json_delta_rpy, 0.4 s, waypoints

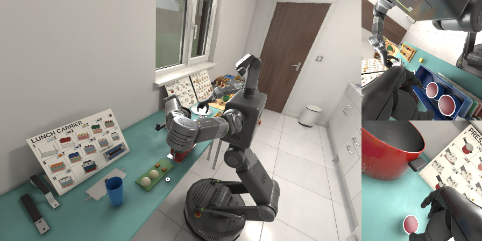R 387 -297 93, 0 0 -100, 97 25 0, 37, tips 15 11 124, 15 82 126, 6 44 74, -10 40 66, -22 40 59. L 298 199 218, 17 -6 -98, 34 94 0, 32, tips 15 -15 124, 15 -79 126, 6 -44 71, -10 -40 63, -21 -40 56. Base. Camera -111 937 764, 43 -74 -51, -84 -54 9

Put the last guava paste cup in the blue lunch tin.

{"right": {"position": {"x": 0.7, "y": -8.0, "z": -23.0}, "rotation": {"roll": 0.0, "pitch": -0.1, "yaw": 1.3}, "thumb": {"thumb_x": 0.1, "thumb_y": -0.3, "thumb_z": 0.0}, "index": {"index_x": 0.0, "index_y": 0.2, "index_z": 0.0}, "middle": {"middle_x": 0.0, "middle_y": -0.1, "middle_z": -0.7}, "ring": {"ring_x": 0.0, "ring_y": 0.1, "ring_z": -0.1}, "little": {"little_x": 0.2, "little_y": 0.0, "little_z": 0.0}}, "left": {"position": {"x": 8.3, "y": 59.4, "z": 27.4}, "rotation": {"roll": 1.4, "pitch": 2.8, "yaw": 17.6}, "grip": 0.32, "thumb": {"thumb_x": 0.1, "thumb_y": -0.1, "thumb_z": 0.0}, "index": {"index_x": 0.0, "index_y": -0.2, "index_z": 0.0}, "middle": {"middle_x": 0.0, "middle_y": 0.6, "middle_z": 2.2}, "ring": {"ring_x": -0.1, "ring_y": 0.4, "ring_z": 2.5}, "little": {"little_x": -0.2, "little_y": 0.1, "little_z": 3.1}}}
